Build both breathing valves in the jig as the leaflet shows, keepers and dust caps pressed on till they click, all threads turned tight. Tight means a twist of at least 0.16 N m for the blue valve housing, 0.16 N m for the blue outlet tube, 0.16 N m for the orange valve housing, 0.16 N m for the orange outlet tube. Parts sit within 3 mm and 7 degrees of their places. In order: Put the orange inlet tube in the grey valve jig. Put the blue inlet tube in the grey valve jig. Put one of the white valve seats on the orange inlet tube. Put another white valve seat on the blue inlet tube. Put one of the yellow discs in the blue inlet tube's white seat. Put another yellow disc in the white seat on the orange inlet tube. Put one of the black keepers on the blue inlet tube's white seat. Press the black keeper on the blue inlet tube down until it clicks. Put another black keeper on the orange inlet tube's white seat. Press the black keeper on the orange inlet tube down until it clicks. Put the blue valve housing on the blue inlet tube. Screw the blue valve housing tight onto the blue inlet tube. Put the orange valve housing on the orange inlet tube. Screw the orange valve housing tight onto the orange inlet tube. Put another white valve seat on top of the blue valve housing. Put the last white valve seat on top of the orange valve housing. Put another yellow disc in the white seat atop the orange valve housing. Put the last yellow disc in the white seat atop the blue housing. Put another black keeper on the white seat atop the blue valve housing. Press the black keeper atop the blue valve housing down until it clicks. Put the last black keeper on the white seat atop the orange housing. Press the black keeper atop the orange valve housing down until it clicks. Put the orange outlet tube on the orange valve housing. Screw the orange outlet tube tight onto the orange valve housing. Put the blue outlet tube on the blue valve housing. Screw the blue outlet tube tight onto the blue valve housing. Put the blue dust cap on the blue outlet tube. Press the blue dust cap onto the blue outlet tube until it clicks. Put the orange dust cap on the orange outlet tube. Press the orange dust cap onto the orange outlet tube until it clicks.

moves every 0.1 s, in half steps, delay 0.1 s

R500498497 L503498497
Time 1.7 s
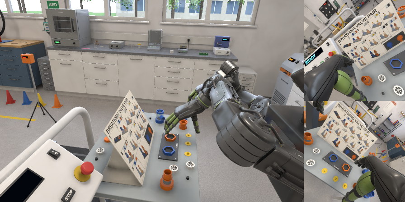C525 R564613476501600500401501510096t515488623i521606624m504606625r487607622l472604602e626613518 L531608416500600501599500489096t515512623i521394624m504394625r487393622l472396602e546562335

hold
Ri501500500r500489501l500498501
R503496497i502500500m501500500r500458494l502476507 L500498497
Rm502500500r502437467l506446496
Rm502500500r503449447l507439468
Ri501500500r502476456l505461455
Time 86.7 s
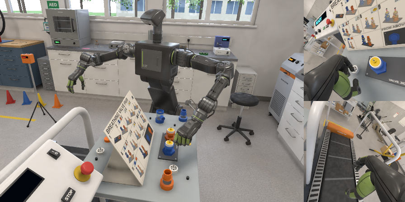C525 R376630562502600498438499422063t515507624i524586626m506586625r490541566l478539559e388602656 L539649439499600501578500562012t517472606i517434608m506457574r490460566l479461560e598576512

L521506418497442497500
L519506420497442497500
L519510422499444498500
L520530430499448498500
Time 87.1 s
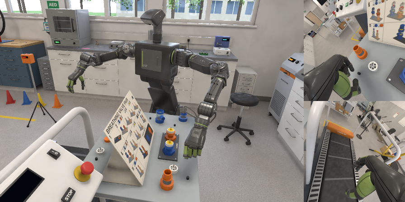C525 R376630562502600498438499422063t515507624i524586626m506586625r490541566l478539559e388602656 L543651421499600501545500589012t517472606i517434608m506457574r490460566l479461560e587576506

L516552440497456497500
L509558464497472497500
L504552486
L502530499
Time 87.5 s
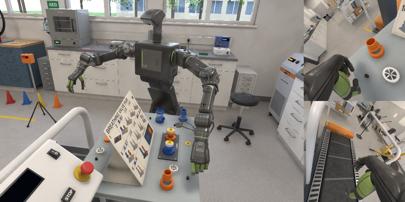C525 R376630562502600498438500422063t515507624i524586626m506586625r490541566l478539559e388602656 L545662412500600500524500597012t517472606i517434608m506457574r490460566l479461560e575584502

hold
hold
hold
L489512506e485504497
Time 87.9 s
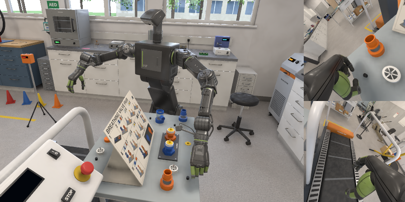C525 R376630562502600498438499422063t515507624i524586626m506586625r490541566l478539559e388601656 L545664412500600500524500597012t517472606i517434608m506457574r490460566l479461560e574586502

L478526508e473510496
L478534508500498500500t500497499i500503499m500500499r500500499l500500499
L487534506t501499500i499500500m500499500r500499500l501500500
L495530504498500501500t500498499i500502499m500500499r500500499l500500499
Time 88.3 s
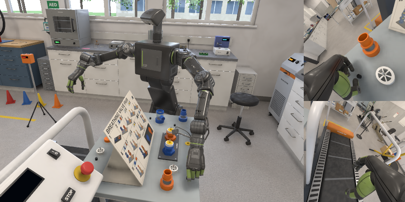C525 R376630562502600498438500422063t515507624i524586626m506586625r490541566l478539559e388601656 L541671413500600500523500597010t517471606i518435607m506457574r490460566l479461559e569589501

L500526503t500501501i500500501m500500501r500500501l500500501
L500514503t500499500i500502500m500500499r500500499l500500499
Lt501497499i501504499m500500497r500500497l500500498
L501498504l501500497
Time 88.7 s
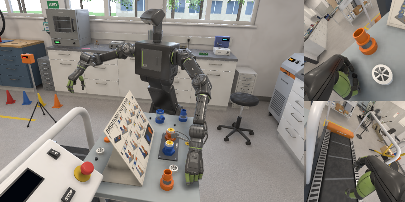C525 R376630562502600498438500422063t515507624i524586626m506586625r490541566l478539559e388601656 L541675413500600500523500597009t517470606i518436607m506457573r490460565l479461558e568593502

Lm500500497r500500497
Lt500498500i500502500m500500497r500500497l501499498
Lt500498500i500502500m500500497r500500497l500500498
Lt500498500i500502500m500500497r500500497l500500498
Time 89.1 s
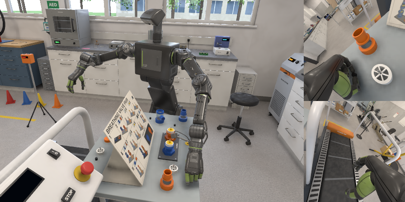C525 R376630562502600498438500422063t515507624i524586626m506586625r490541566l478539559e388601656 L541675413500600500523500597003t518466605i518440607m506457568r490460561l479460555e568593502

Lt499497501i500503501m500500506r500500505l500501504
Lt500501501i500500501
Lt500499499i500502499m500500503r500499503l500500502
Lt500498499m500500497r500500497l500499498
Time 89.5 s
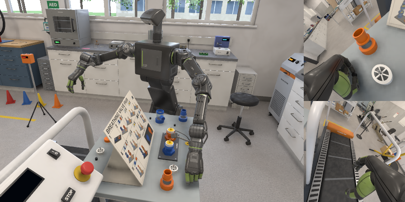C525 R376630562502600498438500422063t515507624i524586626m506586625r490541566l478539559e388601656 L541675413500600500523500597003t518466606i518440607m506457573r490460565l479461559e568592502

Lt500496499i500503499m500500497r500500497l501500497
Lm500500497r500500497l501499498
Lm500500497r500500497l501499498
Li501503499m500500497l500500498
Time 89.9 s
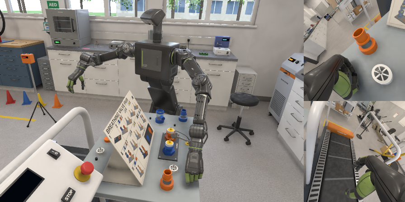C525 R376630562502600498438500422063t515507624i524586626m506586625r490541566l478539559e388601656 L541675413500600500523500597001t517465606i518441607m506457569r491460561l479460555e568592502

Lm500500497r500499497l500500498
L501494502t501497499l500499498
L501474502m500499498
L499452508500504500500
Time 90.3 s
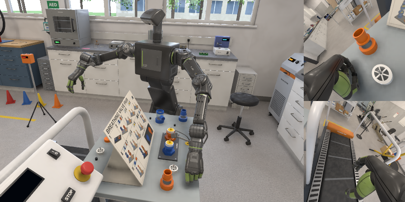C525 R376630562502600498438500422063t515507624i524586626m506586625r490541566l478539559e388601656 L541673413500600500523500597001t518465606i519441607m506456566r491459558l479459553e569591502

L488444536500520500500m500499499r499499499
L475446564500536500500
L466452582501548502500e570450520
L461460591503554500500
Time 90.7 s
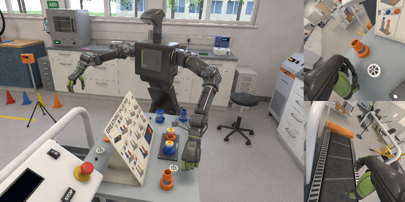C525 R376630562502600498438500422063t515507624i524586626m506586625r490541566l478539559e388601657 L536662424500600499546501589002t518465606i519441607m506456565r490458558l479459553e583579504

L459464593503554500500
L459462593501554502500
L460462590501554502500
L463464584501552502500
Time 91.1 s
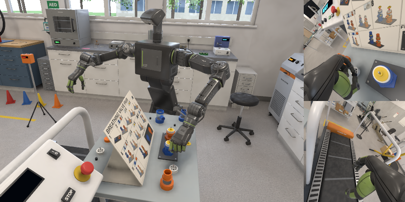C525 R376630562502600498438500422063t515507624i524586626m506586625r490541566l478539559e388601656 L528654444500600499577500564002t518465606i519441607m506456565r490458558l479459553e594576510

L470472568501542502500
L480480548500530500500
L491490523
L498496507501504502500
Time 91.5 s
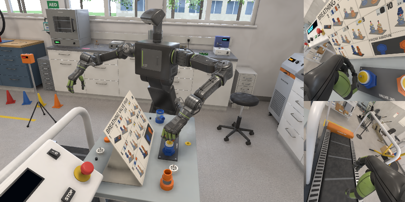C525 R376630562502600498438500422063t515507624i524586626m506586625r490541566l478539559e388601656 L523650454500600499589501545002t518465606i519441607m506456565r490458558l479459553e598575512

L500498503
hold
hold
L502500509
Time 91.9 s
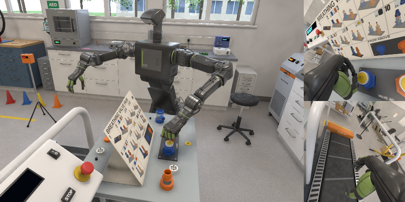C525 R376630562502600498438500422063t515507624i524586626m506586625r490541566l478539559e388601656 L523650454499600500589501545002t518465606i519441607m506456565r490458558l479459553e598576512

L503502513
L502504509502500499500
L503506503
L501508502
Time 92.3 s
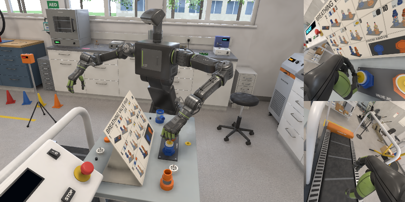C525 R376630562502600498438499422063t515507624i524586626m506586625r490541566l478539559e388601656 L523651456500600500589500545002t518465606i519441607m506456565r490458558l479459553e598576512

L501508502
L500510503
L500512503
hold
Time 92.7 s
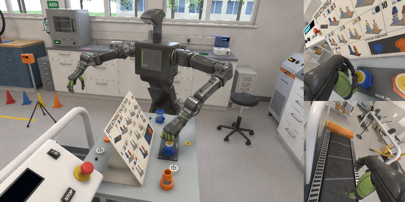C525 R376630562502600498438499422063t515507624i524586626m506586625r490541566l478539559e388601656 L523654456500600500589500545001t518465606i519441607m506456565r490458558l479459553e598577512

L501500502497500500500
Le497494497
L501498502
hold
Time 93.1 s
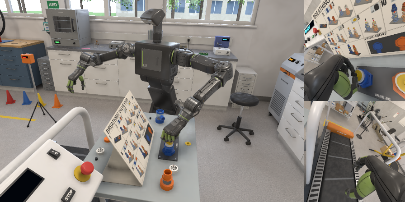C525 R376630562502600498438500422063t515507624i524586626m506586625r490541566l478539559e388601656 L523654456500600499589500545001t518465606i519441607m506456565r490458558l479459553e598576512

Li500502499
Lt500499500i500501500
Lt500501500i500499500
Lt500504501i500497500
